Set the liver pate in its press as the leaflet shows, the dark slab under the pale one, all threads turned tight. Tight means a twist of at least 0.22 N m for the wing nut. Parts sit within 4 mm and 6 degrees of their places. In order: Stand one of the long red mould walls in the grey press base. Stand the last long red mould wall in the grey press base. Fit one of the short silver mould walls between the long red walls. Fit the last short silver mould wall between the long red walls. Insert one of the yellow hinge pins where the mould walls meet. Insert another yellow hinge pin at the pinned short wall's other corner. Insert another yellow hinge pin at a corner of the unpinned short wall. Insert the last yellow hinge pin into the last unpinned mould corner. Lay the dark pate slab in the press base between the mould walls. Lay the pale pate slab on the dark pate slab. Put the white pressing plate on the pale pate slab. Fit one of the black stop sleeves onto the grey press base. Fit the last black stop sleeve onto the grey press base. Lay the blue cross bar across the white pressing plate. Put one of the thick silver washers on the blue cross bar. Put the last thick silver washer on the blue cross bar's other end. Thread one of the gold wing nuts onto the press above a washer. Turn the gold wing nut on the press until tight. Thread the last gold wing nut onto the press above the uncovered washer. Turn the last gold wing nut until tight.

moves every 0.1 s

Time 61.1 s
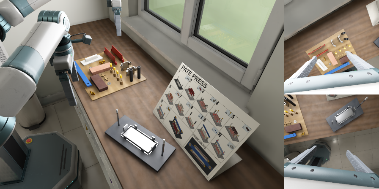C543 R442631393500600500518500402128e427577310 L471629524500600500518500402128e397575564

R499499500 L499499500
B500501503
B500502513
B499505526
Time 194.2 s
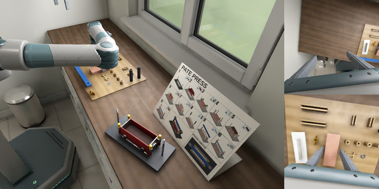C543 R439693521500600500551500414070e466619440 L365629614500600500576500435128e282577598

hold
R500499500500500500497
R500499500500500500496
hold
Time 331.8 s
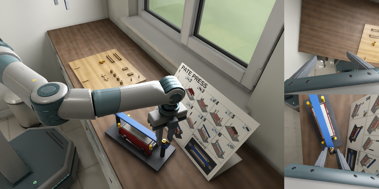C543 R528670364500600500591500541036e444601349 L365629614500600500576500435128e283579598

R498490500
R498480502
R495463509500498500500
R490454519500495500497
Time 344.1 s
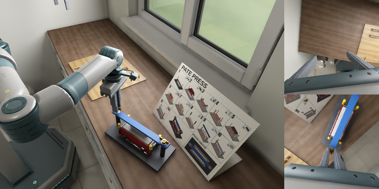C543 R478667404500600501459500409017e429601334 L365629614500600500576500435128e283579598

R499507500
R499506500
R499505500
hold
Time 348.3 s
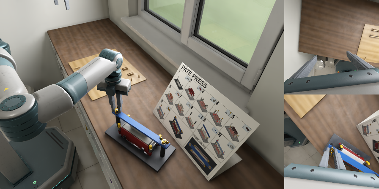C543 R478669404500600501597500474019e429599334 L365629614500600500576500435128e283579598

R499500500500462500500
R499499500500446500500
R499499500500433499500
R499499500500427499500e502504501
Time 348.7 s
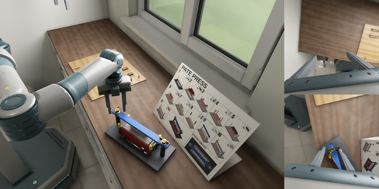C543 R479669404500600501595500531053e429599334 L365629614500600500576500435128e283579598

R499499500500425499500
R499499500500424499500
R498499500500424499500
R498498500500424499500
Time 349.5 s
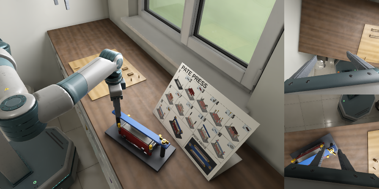C543 R479669405500600501475499597053e429599334 L365629614500600500576500435128e283579598

R499499500500423499500
R499499500500423499500
R498499500499423500500
R498499500499424500500
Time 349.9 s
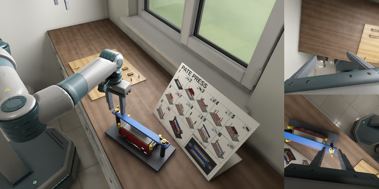C543 R479670404500600501408500539053e429600334 L365629614500600500576500435128e283579598

R498498500500424499500e503502503
R499498500500424499500
R499499499500424499500
R499499499500424499500e502502502
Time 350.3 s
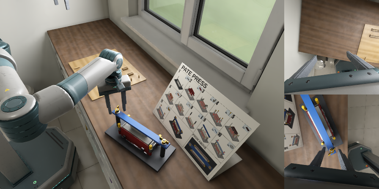C543 R479669404501600501408501460053e429600334 L365629614500600500576500435128e283579598

R499499500500424500500
R498499500500423500500
R498499500500423500500e503503502
R498499500500423499500
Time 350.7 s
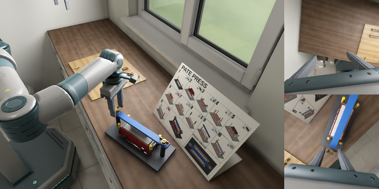C543 R478669404500600501466501406053e429600334 L365629614500600500576500435128e283579598

R499499500500424499500
R499498500500428499500
R499499500500446499500
hold
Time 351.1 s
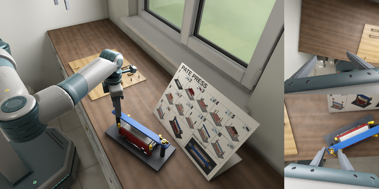C543 R479670405500600501535501406053e429600334 L365629614500600500576500435128e283579598

hold
hold
hold
hold
R499498500499501500460
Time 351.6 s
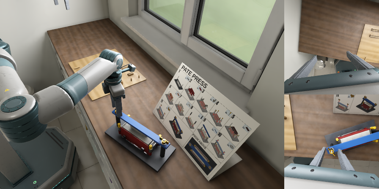C543 R479670405500600501541501409053e429600334 L365629614500600500576500435128e283579598

R499498500499503500460
R499498500500508500460e503504502
R498499499500517500482
R498499500501535500500
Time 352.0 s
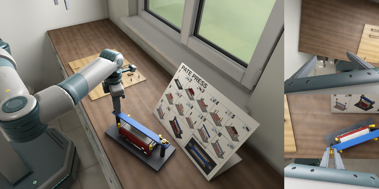C543 R479669404500600500535500406016e429601334 L365629614500600500576500435128e283579598

R498499500501553500500
R498499500501566500500e501501501
R498499500500573501500
R498498500501575501500
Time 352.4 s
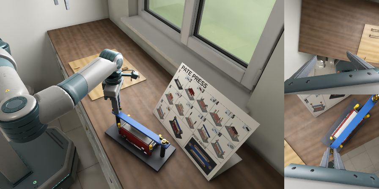C543 R479669404500600500475500403016e429601334 L365629614500600500576500435128e283579598

R498498501501576500500
R498498501501577500500e502499502
R498498501501577500500
R499498501501577501500
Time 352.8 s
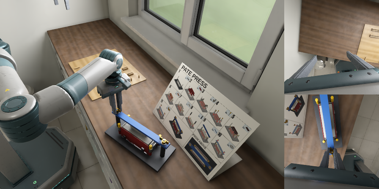C543 R479670404500600500413500451016e429600334 L365629614500600500576500435128e283579598

R499498501501576500500e501502500
R499498501501576500500
R499498501501576500500
R499498501501577500500
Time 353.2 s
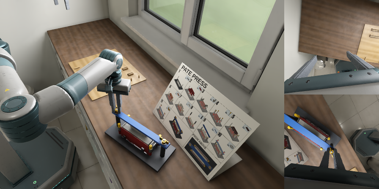C543 R478670404500600500404500529016e429600334 L365629614500600500576500435128e283578598

R500498501501577500500e502500502
R500498501501577500500
R500498501501577500500
R500498501501577500500e502500502
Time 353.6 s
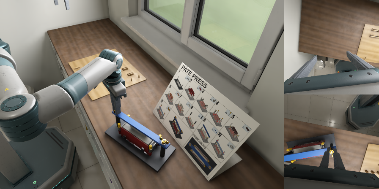C543 R478670404500600500456500590016e429600334 L365629614500600500576500435128e283579598

R500498501501577500500
R500498501501577500500
R500498500501576500500e502501502
R500498500500576500500
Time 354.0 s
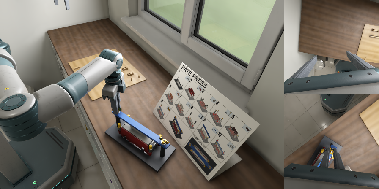C543 R478670404500600500534500594016e429599334 L365629614500600500576500435128e283579598

R500498500500576500500
R500498500500577500500e501501500
R500498500500577500500
R500498500500577500500
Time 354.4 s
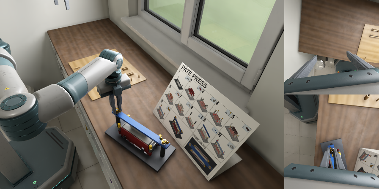C543 R478670405500600500592500540016e429599334 L365629614500600500576500435128e283579598

R500498500500573500500
R500498499501554500500
R499498499501532500500
hold
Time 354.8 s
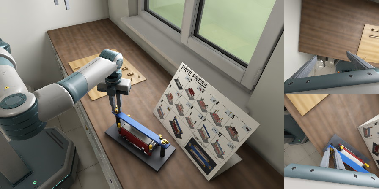C543 R478670405500600501597500478016e429598335 L365629614500600500576500435128e283579598

hold
R499498499500502500500
Re502505501
hold
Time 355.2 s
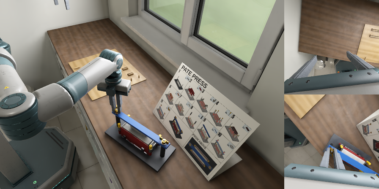C543 R479670405500600501596500473016e429598334 L365629614500600500576500435128e283579598

hold
hold
hold
R499498499500492500537
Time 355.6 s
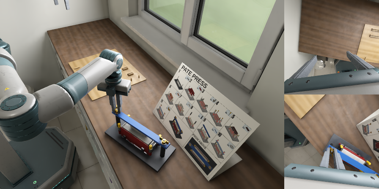C543 R479670405500600501596500473016e429599334 L365629614500600500576500435128e283579598

R499498499500481500500
R499498499500462500500
R499498500500445500500
R499498501500433499500e502503501
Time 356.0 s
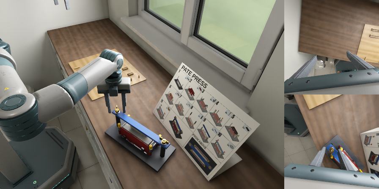C543 R479669404500600501599500512053e429599334 L365629614500600500576500435128e283579598

R499498501500427499500
R498499500500425499500
R498499499500424499500
R498499499500424499500e502502502
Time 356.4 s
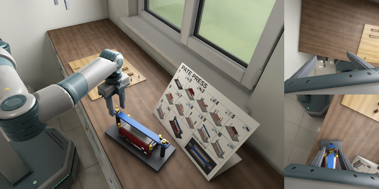C543 R479669404500600501561499579053e429599334 L365629614500600500576500435128e283579598

R499499500500424499500
R499499500500424499500
R499499500500424499500
R498499500500424499500e503503503
